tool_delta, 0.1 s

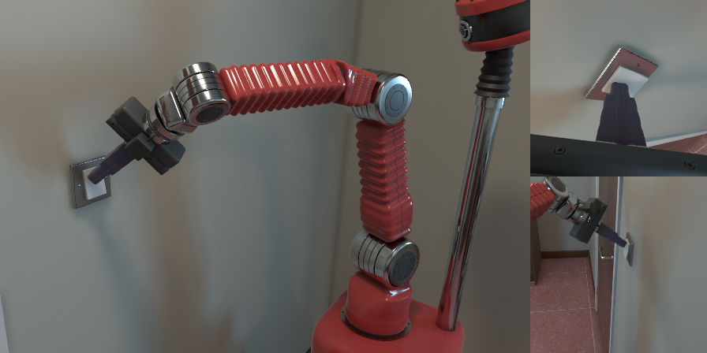R -294 291 833, -73 62 28, 67 73 13, 0. Camera 1555, 2 32 95, 100 -5 0

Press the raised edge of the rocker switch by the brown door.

R498502497500500500500
